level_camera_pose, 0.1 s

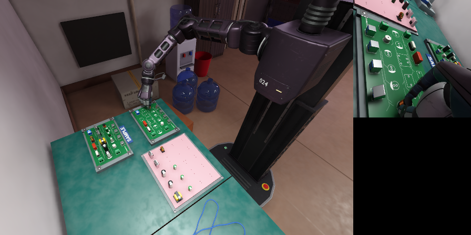R -141 616 667, -1 100 -2, -20 -2 -98, 3, tips 15 28 104, 14 48 106, 6 38 53, -9 36 47, -18 35 43. Base. Camera 640, 1 73 69, 100 -1 0
R465654417499600498480498402003t500500500i500500500m500500500r500500500l500500500 B500500500

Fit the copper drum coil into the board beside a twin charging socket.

R465655417499600498480498402000t500510497i501490497
